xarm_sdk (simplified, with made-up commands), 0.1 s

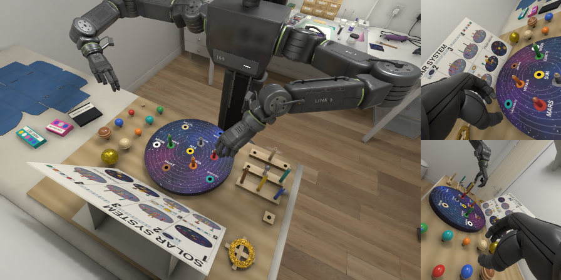R 453 -336 1012, 15 29 -95, 43 84 33, 30, tips 13 18 104, 20 60 105, 5 61 105, -8 34 55, -18 33 50. L 502 140 998, 2 -2 -100, -82 57 -3, 23, tips 13 -22 104, 20 -57 105, 5 -57 105, -8 -33 56, -18 -33 50. Base. Camera 847 221 1488, -57 -23 -79, -45 89 6
right.set_servo_cartesian([452.8, -336.5, 1011.9, 160.9, -0.1, 152.8])
right.set_gripper_position(321)
right.move_thumb(12.8, 17.7, 104.2)
right.move_index(19.8, 60.3, 105.1)
right.move_middle(5.2, 61.0, 105.2)
right.move_ring(-8.3, 33.9, 55.4)
right.move_little(-17.9, 32.6, 50.0)
left.set_servo_cartesian([502.2, 139.8, 997.9, -178.5, -0.3, -124.9])
left.set_gripper_position(242)
left.move_thumb(12.8, -21.7, 104.1)
left.move_index(20.2, -57.4, 104.9)
left.move_middle(5.2, -57.0, 105.3)
left.move_ring(-8.4, -33.2, 55.8)
left.move_little(-18.3, -33.2, 50.2)
base.move(0.0, 0.0, 0.0)

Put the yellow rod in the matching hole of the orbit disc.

right.set_servo_cartesian([452.8, -336.5, 1011.8, 161.0, -0.1, 152.8])
right.move_thumb(12.8, 17.4, 104.6)
right.move_index(20.6, 60.8, 105.6)
right.move_middle(5.7, 61.0, 105.3)
right.move_ring(-8.5, 34.1, 55.5)
right.move_little(-17.9, 32.2, 50.8)
left.set_servo_cartesian([503.7, 208.9, 1000.4, -179.0, -0.3, -119.4])
left.move_thumb(12.9, -21.5, 104.1)
left.move_index(20.2, -57.5, 104.9)
left.move_middle(4.6, -56.7, 104.7)
left.move_little(-18.1, -33.2, 50.2)
base.move(0.2, 0.0, 0.0)
